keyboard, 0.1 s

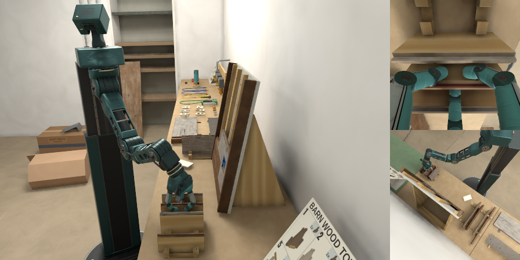R -66 635 925, 1 98 18, -86 -8 50, 25, tips 0 -22 152, 20 11 151, -16 9 157. Base. Camera 1589, -1 34 94, 100 2 0

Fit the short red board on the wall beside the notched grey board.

> r12 x15
